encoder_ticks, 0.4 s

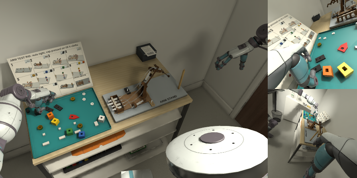R joints -22 127 52 65 149 -82 -83, 805 -449 222, 0 1 -100, 9 100 1, 119, tips 21 -14 152, 30 130 154, 6 130 155. L joints 122 82 -91 81 114 -55 -41, 728 646 39, 1 -1 -100, -85 52 -1, 23, tips 24 -28 133, 25 -88 135, 9 -54 93. Torso joints 291. Base. Camera -36 240 1015, 66 -9 -75, -10 -99 4
1794,3494,2643,2786,3739,1112,1106,119,21,-14,152,30,130,154,6,130,155,3442,2980,1013,2966,3342,1417,1585,23,24,-28,133,25,-88,135,9,-54,93,291,0,0,2048

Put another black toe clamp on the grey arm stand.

1793,3494,2643,2786,3739,1112,1106,119,21,-14,152,30,130,154,6,130,155,3426,2980,1012,2965,3349,1433,1575,22,24,-28,134,25,-86,135,9,-54,93,291,0,0,2048
